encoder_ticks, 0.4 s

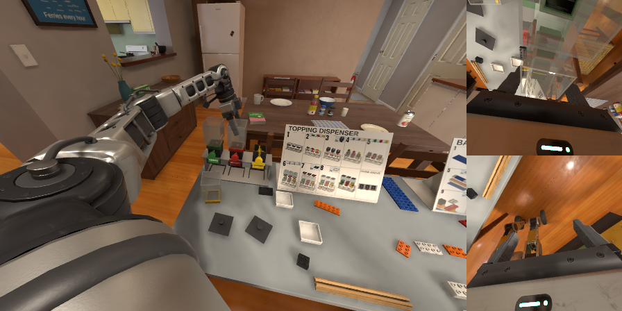R joints 103 78 -97 143 -84 91 -116, 272 -260 260, 0 0 -100, 0 -100 0, 110. L joints 77 61 -63 58 -86 89 121, 530 463 271, 20 -28 -94, 82 57 1, 77. Torso joints 473. Base. Head 45 38. Camera 101 61 579, 56 56 -61, 71 -71 0
3216,2941,942,3670,1088,3085,728,110,2930,2746,1328,2713,1068,3066,3422,77,473,0,0,2048,2560,2479

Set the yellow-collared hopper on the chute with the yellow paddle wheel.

3216,2941,942,3671,1088,3085,728,110,2951,2743,1330,2710,1063,3088,3427,86,473,0,0,2048,2560,2479
